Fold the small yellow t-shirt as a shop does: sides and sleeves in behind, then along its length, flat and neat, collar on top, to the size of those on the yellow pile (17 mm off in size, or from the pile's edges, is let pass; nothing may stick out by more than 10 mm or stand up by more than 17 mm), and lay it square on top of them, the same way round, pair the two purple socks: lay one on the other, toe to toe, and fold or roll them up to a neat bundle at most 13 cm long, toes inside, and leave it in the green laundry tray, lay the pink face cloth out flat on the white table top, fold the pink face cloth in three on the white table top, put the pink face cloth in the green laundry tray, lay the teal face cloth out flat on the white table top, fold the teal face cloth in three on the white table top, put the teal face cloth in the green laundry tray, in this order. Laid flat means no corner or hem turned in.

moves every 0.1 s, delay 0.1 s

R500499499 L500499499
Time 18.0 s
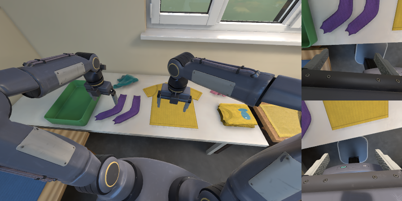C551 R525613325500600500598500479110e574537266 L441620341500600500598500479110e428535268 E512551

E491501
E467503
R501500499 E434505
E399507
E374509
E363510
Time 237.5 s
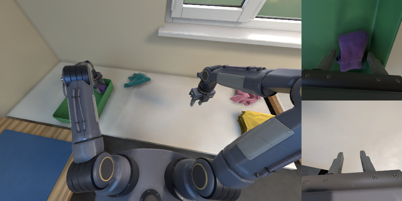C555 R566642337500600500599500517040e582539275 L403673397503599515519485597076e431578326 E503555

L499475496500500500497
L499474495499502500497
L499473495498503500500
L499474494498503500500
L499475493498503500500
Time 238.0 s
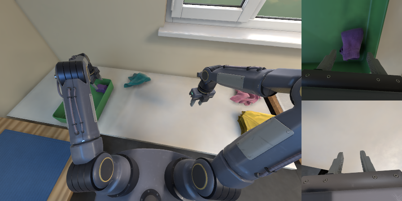C555 R566642337500600500599500517040e582539275 L402660396503599513521486597073e432571323 E503555

L499477493498503501500
L499480494498503501497
L498485495
L498489496499502500500
L500494497
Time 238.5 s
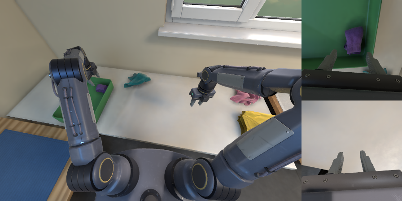C555 R566642337500600500599500517040e582539275 L401650393503599511526489596070e432566320 E503555

hold
hold
hold
B500498499
B500491496
B500482491
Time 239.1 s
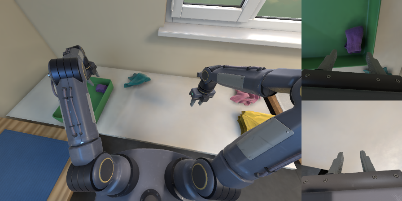C555 R566642337500600500599500517040e582539275 L402649393503599510527490596070e432566319 E503555

B501472486
B501462482
B501453478
B500446474
B500440471
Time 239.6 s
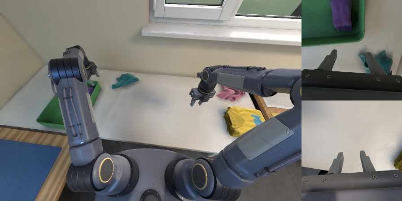C555 R566642337500600500599500517040e579539275 L402649393503599510527490596070e429566319 E503555

B500435469
B500432467
B499430465
B499427464
B500428465
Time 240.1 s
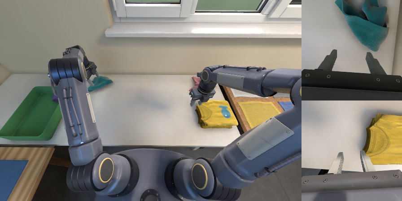C555 R566642337500600500599500517040e578539276 L402649393503599510527490596070e427566318 E503555

B500432467
B500432467
L500499499 B500438470
B500443472
B500450476
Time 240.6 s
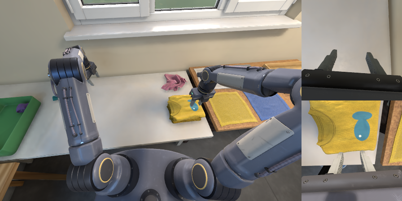C555 R566642337499600500599501517040e578539275 L401649393503599510527490596070e428566319 E503555

B500458479
B501467484
B501477489
B500487494
hold
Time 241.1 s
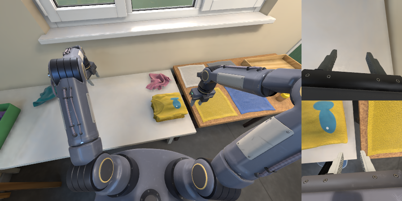C555 R566642337499600500599501517040e580539275 L401649393502599510527490596070e430566319 E503555

hold
hold
hold
hold
hold
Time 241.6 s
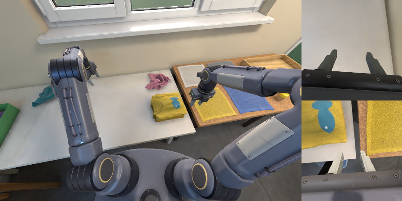C555 R566642337500600500599500517040e582539275 L401649393503599510527490596070e432566319 E503555

hold
L506499499500502500500
L512499499500504501496
L521499500500507502500
L527499500500509503493
L532500500500511503500
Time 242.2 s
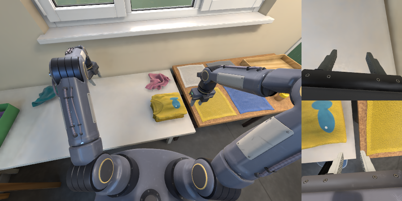C555 R566642337500600500599500517040e582539275 L406649393502599510532490594066e434564319 E503555

L536501500501512503496
L537502500501512503500
L538502500500513503496
L538502501500513503500
L538503502500513503496
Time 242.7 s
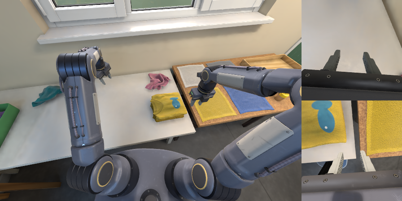C555 R566642337500600500599500517040e582539275 L424650393499599510552492585055e444560318 E503555

L538503502500513503500
L536503501500513503497
L536503502501513503500
L537504503501513503496
L536505503500512504500
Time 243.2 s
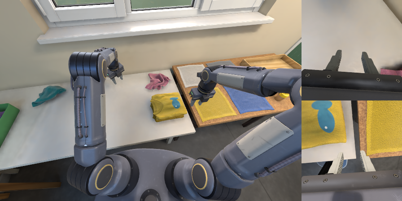C555 R566642337500600500599500517040e582539275 L444652395496599512571495570048e453560318 E503555

L535505503500512503496
L536505504500513503500
L535504504501513503500
L535506504501512502500
L535506505501511501495
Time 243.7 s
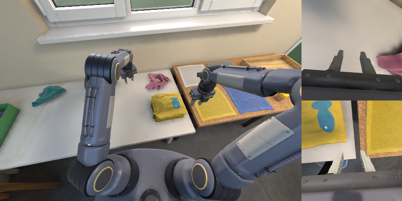C555 R566642337500600500599500517040e582539275 L462655397492599513585500552040e463563319 E503555

L534508505500510500500
L535510505500511500500
L534512505501511500500
L534512505501510500496
L530511504501509500500
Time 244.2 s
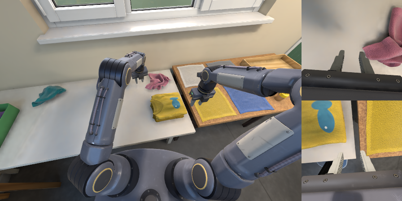C555 R566642337500600500599500517040e582539275 L481660400494599515594501534035e471569321 E503555

L526510504501508500500
L520508503501507499500
L513505501500504499500
L506502500500502500500
hold
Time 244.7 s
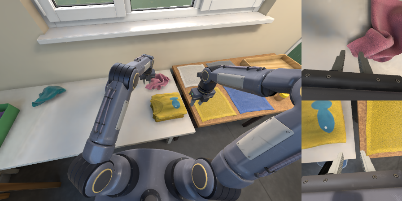C555 R566642337500600500599500517040e581539275 L493665402496599517598500522031e476575323 E503555

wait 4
L499499499
hold
hold
L499501500
L498504500499500499500
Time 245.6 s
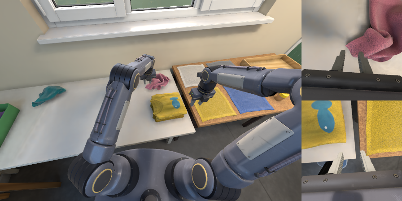C555 R566642337500600500599500517040e581539275 L494665403496599517598500521031e476576323 E503555

L498508501498499499500
L498511501497499499497
L499514502496499499500
L499515502496499499497
L498515503496498499500
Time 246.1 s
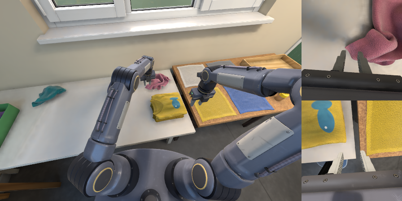C555 R566642337500600500599500517040e581539275 L493671404497599511597500523028e475581326 E503555

L499512502497499499500
L499509501498499499500
L500505500499499499500
L499503500499499500500
hold
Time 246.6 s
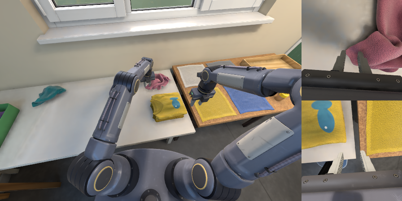C555 R566642337500600500599500517040e582539275 L493676405498600507597500525028e475590330 E503555

hold
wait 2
L499501499
L499504499
L499505499
L500505499
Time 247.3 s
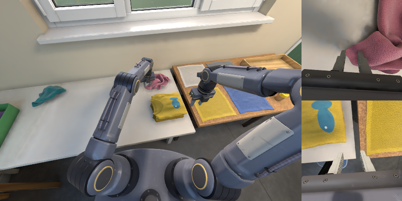C555 R566642337500600500599500517040e582539275 L493678405498600506597500525028e475591330 E503555

L500505499
L500506499
L499505499
L499506499
L499499499
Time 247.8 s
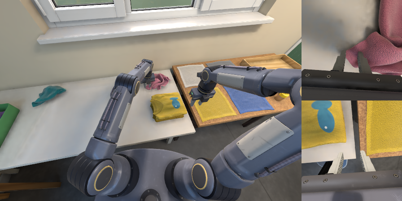C555 R566642337500600500599500517040e581539275 L493680405498600507597500525028e475593331 E503555

hold
hold
hold
L499499498
hold
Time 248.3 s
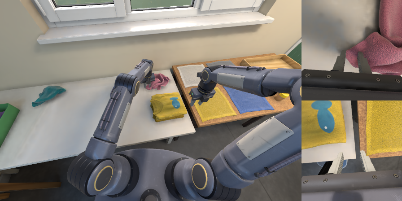C555 R566642337500600500599500517040e582539275 L493680405498600506597500525028e475593331 E503555

hold
L499501499
L499502499
hold
L500502499500500500496
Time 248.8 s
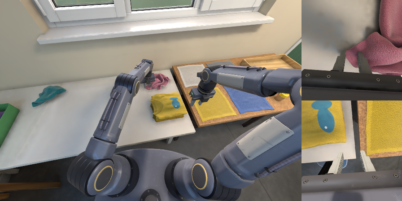C555 R566642337500600500599500517040e581539275 L493680405498600507597500525028e475593331 E503555

L501502499
L502502499500500500490
L503502499
L502502500500500500496
L502502500
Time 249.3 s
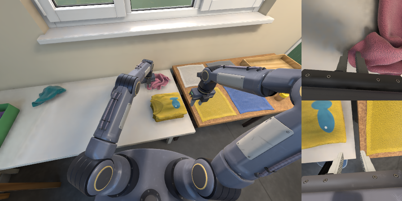C555 R566642337500600500599500517040e582539275 L494680406498600507597500525014e475594331 E503555

L502502499500500500493
L504502499500500500493
L503502499500500500495
L502502499
hold
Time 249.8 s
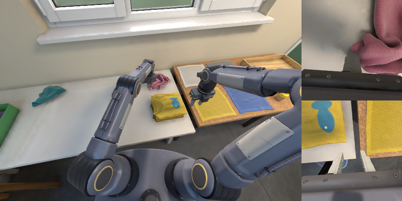C555 R566642337500600500599500517040e582539275 L496681406499600507597500525000e476595331 E503555

hold
L500503499
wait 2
L500500499
L500498499
L500495499500501500500
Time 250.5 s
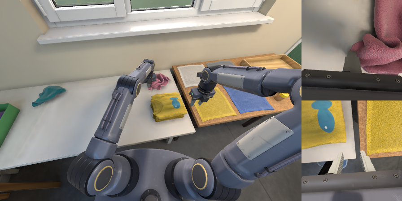C555 R566642338500600500599500517040e582539275 L496680406498600507597500525000e476596331 E503555

L500490498
L500487498
L499485499500500500516
L498485500
L497485500501500500532
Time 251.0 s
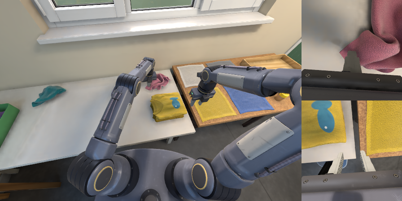C555 R566642337500600500599500517040e581539275 L496676406498600507597500524000e476593330 E503555

L497486501502500501500
L496486502502500501533
L495488502
L495490502501500500510
L495492501
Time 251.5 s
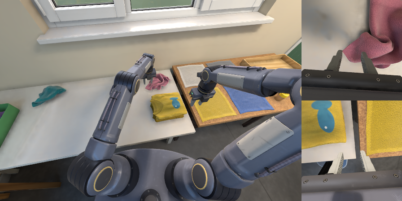C555 R566642337500600500599500517040e581539275 L494669407497600509597501524045e475589329 E503555

L497493500501500500500
hold
hold
L499500499
hold
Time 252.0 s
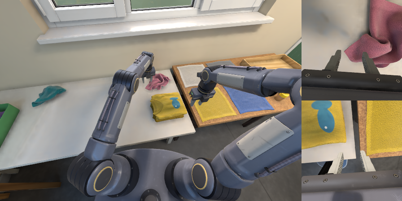C555 R566642337500600500599500517040e582539275 L493667408497599510597500524050e475587329 E503555

hold
L499499498500502500500
L499499498500505500503
L500499498500509500500
L500500498500512500506
L499499497500514500500
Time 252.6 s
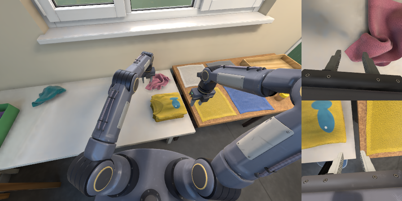C555 R566642337500600500599500517040e582539275 L493667407498600510599500517050e474587329 E503555

L499499497500516500509
L500499497500516500500
L500500497499517500503
L499500497499517500500
L499500497500517500504
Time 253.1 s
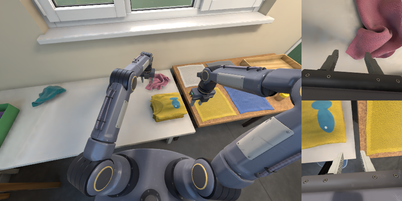C555 R566642337500600500599500517040e582539275 L494667407500600509599501489062e472585329 E503555

L500500497500517500500
L501500497500517500500
L500500498499517500500
L499500498499516500506
L500501497500516500500
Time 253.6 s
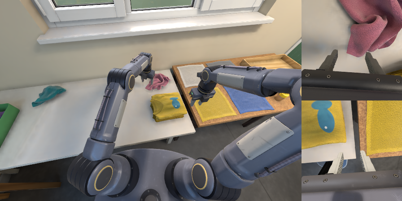C555 R566642337500600500599500517040e582539275 L494667406503600508591501459066e470585329 E503555

L500500497500517500503
L500500497500517500500
L499501498499517500503
L500501498499517500500
L500501498500517500500
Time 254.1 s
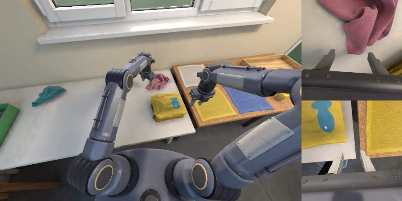C555 R566642337500600500599500517040e582539275 L494668405505600506575500433078e468586330 E503555

L500501497500516500500
L500502497500516500500
L500504498500516500500
L500507498500517500503
L500510498500517499500
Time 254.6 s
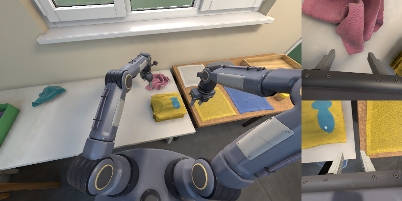C555 R566642337500600500599500517040e582539275 L494670404506600504551500414078e467588331 E503555

L500512498501517499500
L500512498501515499500
L501511498500513499500
L500508498500510499500
L500506499500507500500
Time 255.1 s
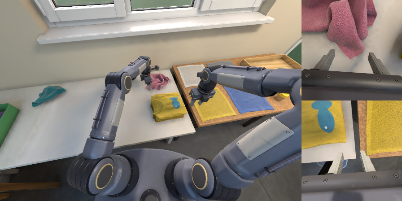C555 R566642337500600500599500517040e582539275 L495676404508600502525500403081e466592332 E503555

hold
hold
L499499498
hold
hold
